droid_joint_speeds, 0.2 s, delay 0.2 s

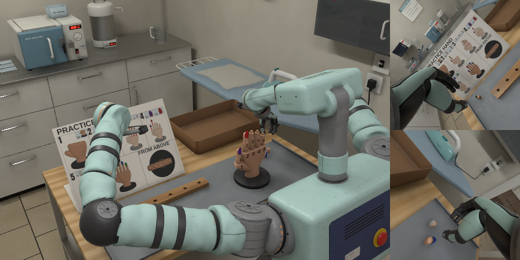R joints 112 54 -106 82 125 -117 171, 588 -286 115, -1 1 -100, 7 -100 -1, 28, tips 12 19 105, 18 59 105, 3 60 105. L joints 91 97 -58 104 117 -85 54, 524 362 271, 0 0 -100, -100 8 0, 28, tips 12 -19 105, 17 -60 105, 4 -60 105. Torso joints 203. Base. Camera -397 649 881, 75 -45 -49, -53 -85 -3

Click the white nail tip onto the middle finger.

[0.02, -0.23, -0.43, -0.29, 0.23, 0.31, -0.02, 0.66, 0.000, 0.000, 0.000, 0.000, 0.000, 0.000, 0.000, 0.000, 0.000, 0.03, 0.00, 0.01, 0.00, 0.02, -0.03, 0.02, 0.64, 0.000, 0.000, 0.000, 0.000, 0.000, 0.000, 0.000, 0.000, 0.000, -0.006, 0.000, 0.000, 0.00]
